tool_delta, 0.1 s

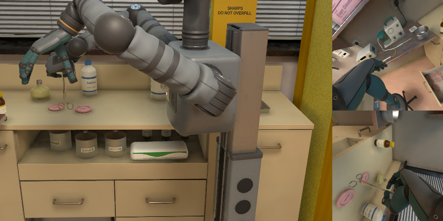R -378 406 1436, 6 61 79, -100 8 2, 0, tips 19 35 107, 19 55 108, 6 45 63, -10 43 56, -22 42 51. L -304 292 1017, 0 100 0, 98 0 21, 96, tips 15 12 123, 21 -106 124, 4 -106 125, -13 -107 122, -28 -104 102. Camera 569, 1 35 94, 100 -2 0

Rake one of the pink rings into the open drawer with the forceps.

R471526533493498495500t500507496i501495497m500500500r500500500l500500500 L499499500500500500500
